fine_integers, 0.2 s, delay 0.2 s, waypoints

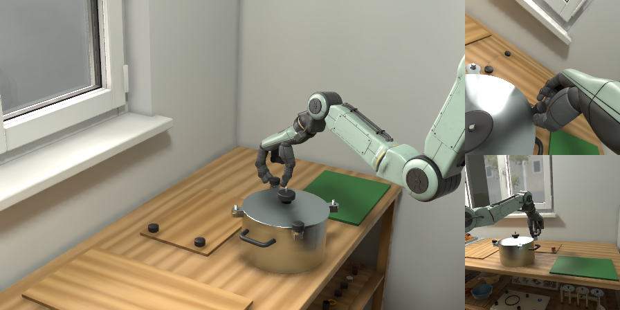R 658 -4 939, 1 0 -100, 98 18 0, 32, tips 20 30 149, 31 81 150, 8 82 149, -13 48 79. Base. Camera -448 1210 1662, 67 -64 -37, -68 -73 2
65833,-400,93907,20058,24088,-2,3176,1979,3038,14854,3119,8096,14962,812,8151,14939,-1322,4823,7911,0,0,0

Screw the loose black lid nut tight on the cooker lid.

65796,-494,93797,13052,28617,68,3086,1967,3052,14854,3117,8104,14960,810,8160,14936,-1342,4864,7845,-8,-1,-10
